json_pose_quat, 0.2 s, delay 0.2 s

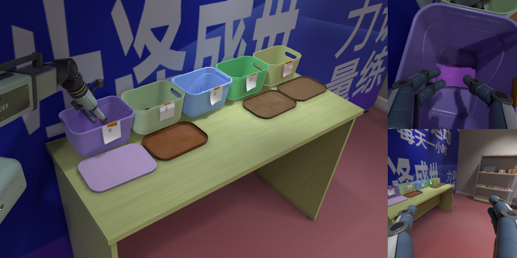R 634 -110 1049, 33 94 -7, 94 -32 10, 126, tips 0 -75 146, 12 74 147, -12 74 147. L 135 741 826, 22 32 -92, 83 -56 0, 35, tips 0 28 145, 12 -29 146, -12 -19 146. Camera 554 -231 1567, -8 80 -60, 99 14 6
{"right": {"position": [0.634, -0.110, 1.049], "rotation": [0.365, -0.574, -0.454, -0.576], "gripper": 0.126, "thumb": [0.000, -0.075, 0.146], "index": [0.012, 0.074, 0.147], "middle": [-0.012, 0.074, 0.147]}, "left": {"position": [0.135, 0.741, 0.826], "rotation": [0.094, -0.865, -0.459, -0.177], "gripper": 0.035, "thumb": [0.000, 0.028, 0.145], "index": [0.012, -0.029, 0.146], "middle": [-0.012, -0.019, 0.146]}}

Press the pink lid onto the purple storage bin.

{"left": {"position": [0.109, 0.682, 0.865], "rotation": [0.057, -0.904, -0.405, -0.126], "gripper": 0.030, "thumb": [0.000, 0.024, 0.145], "index": [0.012, -0.025, 0.146], "middle": [-0.012, -0.022, 0.146]}}
